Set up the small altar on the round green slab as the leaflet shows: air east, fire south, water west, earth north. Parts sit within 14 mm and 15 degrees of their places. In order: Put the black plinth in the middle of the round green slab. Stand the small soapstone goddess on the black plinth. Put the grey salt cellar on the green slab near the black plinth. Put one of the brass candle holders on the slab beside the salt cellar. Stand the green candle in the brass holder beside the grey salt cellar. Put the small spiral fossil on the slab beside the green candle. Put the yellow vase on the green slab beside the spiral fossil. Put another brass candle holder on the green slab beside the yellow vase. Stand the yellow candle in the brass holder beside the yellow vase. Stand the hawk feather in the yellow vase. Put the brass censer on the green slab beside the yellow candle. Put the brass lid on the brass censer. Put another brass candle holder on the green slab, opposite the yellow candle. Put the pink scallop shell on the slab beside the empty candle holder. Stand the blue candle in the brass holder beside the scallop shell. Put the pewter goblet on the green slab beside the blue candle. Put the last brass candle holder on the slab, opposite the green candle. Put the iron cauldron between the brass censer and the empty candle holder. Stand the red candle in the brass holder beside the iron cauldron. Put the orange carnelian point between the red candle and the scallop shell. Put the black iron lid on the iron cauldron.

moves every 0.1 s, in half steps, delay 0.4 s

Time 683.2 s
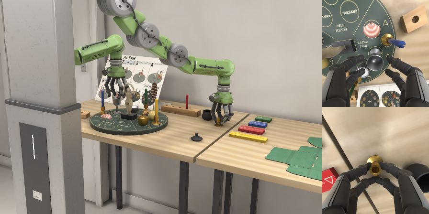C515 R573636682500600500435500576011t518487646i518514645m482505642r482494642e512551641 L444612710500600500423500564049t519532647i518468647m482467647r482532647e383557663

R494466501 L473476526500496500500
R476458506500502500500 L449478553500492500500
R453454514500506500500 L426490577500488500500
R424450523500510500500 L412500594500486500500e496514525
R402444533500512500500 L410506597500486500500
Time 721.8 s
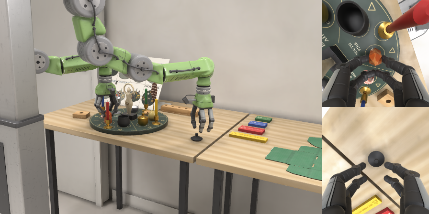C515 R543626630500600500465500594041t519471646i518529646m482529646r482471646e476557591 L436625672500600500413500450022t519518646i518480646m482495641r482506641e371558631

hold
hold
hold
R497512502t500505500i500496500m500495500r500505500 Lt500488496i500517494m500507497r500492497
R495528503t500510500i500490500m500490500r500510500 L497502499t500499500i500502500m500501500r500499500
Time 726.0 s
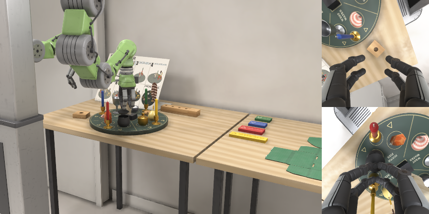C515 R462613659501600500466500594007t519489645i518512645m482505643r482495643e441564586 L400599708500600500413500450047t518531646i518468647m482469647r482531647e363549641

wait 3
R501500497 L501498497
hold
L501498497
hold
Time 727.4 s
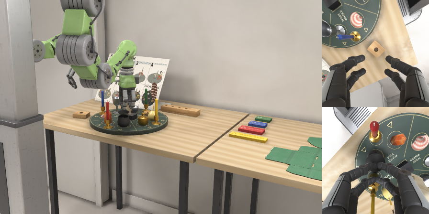C515 R462613659500600500465500594007t519489645i518512645m482505643r482495643e441564586 L400599708500600500413500450047t518531646i518468647m482469647r482531647e363549641

R499510498
R499508498
R499508498
R499508498
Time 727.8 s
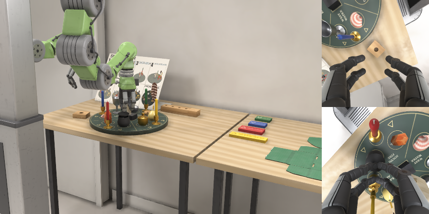C515 R462616659500600500465500594007t519489645i518512645m482505643r482495643e441565586 L400599708500600500413500450047t518531646i518468647m482469647r482531647e363549641

hold
hold
R501502497t500512495i500482492m500487494r500513494 L482496508
R501504497t500505498i500493497m500495498r500505498 L461494520
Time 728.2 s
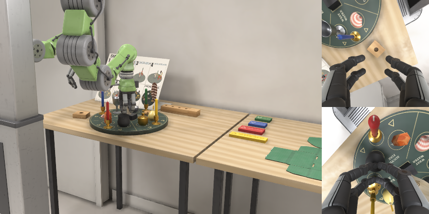C515 R462618659500600500465500594007t519489645i518511645m482505643r482495643e440566585 L400599708500600500413500450047t518531646i518468647m482469647r482531647e363549641

Rt500499500i500501500m500501500r500499500 L437492535
R499502498t500499500 L423492543
R499498498t500498500i500501500m500501500r500499500 L434500537e487510521
R499490498t500498500i500501500m500502500r500498500 L455508523
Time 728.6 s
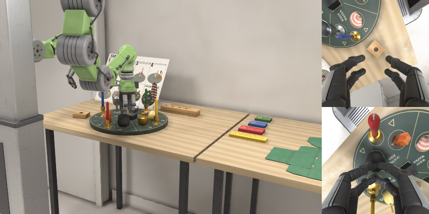C515 R462618659500600500465500594007t519489645i518512645m482505643r482495643e441566585 L399599709500600500413500450047t518531646i518468647m482469647r482531647e363549641

R499472498t500495500i500505500m500506500r500494500 L480508509
R501452497t500489501i500512501m500515502r500485502
R498432492t500484501i500517501m500521503r500479503 L500498496
R496420484t500482500i500520501m500523502r500477502
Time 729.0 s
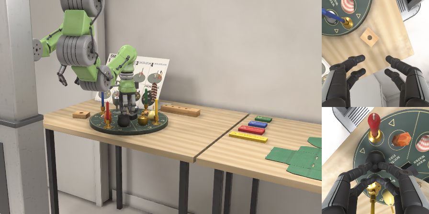C515 R462618659500600500465500594012t519486646i518514645m482508643r482493643e440567585 L384599717501600500413500450047t518531646i518468647m482469647r482531647e359550646

R481436453t500487500i500514500m500517501r500483501
R467464420i500508500
R455492395
R449510382
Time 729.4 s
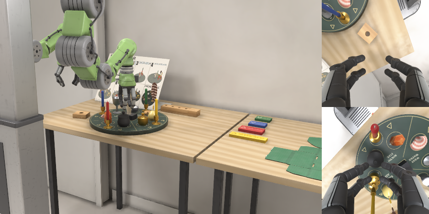C515 R462607658500600501465500594039t519472646i518527646m482524646r482476646e440562585 L382599718500600500413500450047t518531646i518468647m482469647r482531647e359550646

R450530379e470482373 Le501502502
R452548387e474490377 Le501500502
R460570405
R470584427
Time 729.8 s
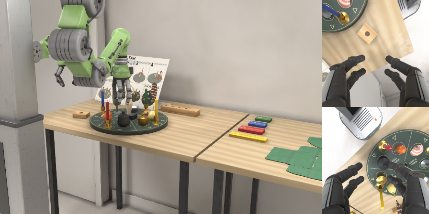C515 R456600644500600501465499594059t519463646i518538646m482537646r482463646e436561572 L382599718500600500413500450047t518531646i518468647m482469647r482531647e359550646

R483570457
R491552480
R497528495
hold
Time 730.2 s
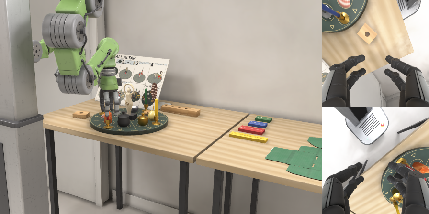C515 R445612619500600501465500594060t519462646i518538646m482537646r482463646e431562543 L382599718500600500413500450047t518531646i518468647m482469647r482531647e359550646

R499500498
hold
hold
hold
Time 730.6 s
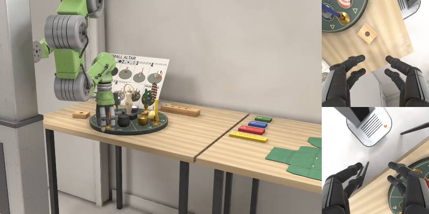C515 R444622616500600500465500594060t519462646i518538646m482537646r482463646e430564540 L382599718500600500413500450047t518531646i518468647m482469647r482531647e359550646

hold
hold
hold
hold
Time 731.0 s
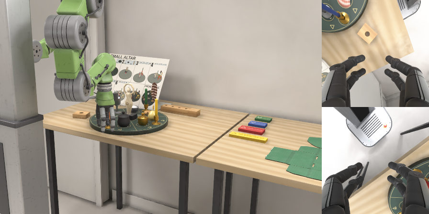C515 R444622615500600500465500594060t519462646i518538646m482537646r482463646e430564540 L382599718500600500413500450047t518531646i518468647m482469647r482531647e359550646

hold
hold
hold
hold
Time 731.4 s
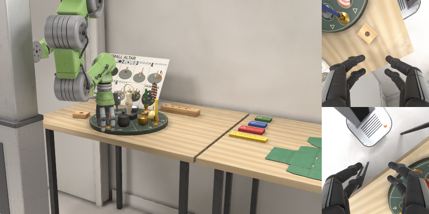C515 R444622616500600500465500594060t519462646i518538646m482537646r482463646e430564540 L382599718500600500413500450047t518531646i518468647m482469647r482531647e359550646

done
